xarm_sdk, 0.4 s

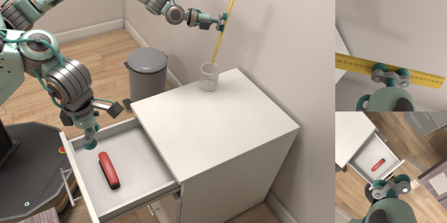R 602 -192 431, 5 10 -99, 29 -95 -8, 40. L 818 465 422, 95 27 -13, 12 4 99, 0. Camera 903 -611 1027, -18 67 -72, 96 29 3
right.set_servo_cartesian([601.7, -192.1, 431.1, -175.6, -4.5, 16.4])
right.set_gripper_position(850)
left.set_servo_cartesian([818.1, 465.4, 421.7, 97.3, 0.6, 106.1])
left.set_gripper_position(0)

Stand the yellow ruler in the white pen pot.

right.set_servo_cartesian([601.6, -192.0, 431.2, -175.6, -4.5, 16.4])
left.set_servo_cartesian([819.6, 465.8, 389.5, 95.9, 0.5, 106.1])
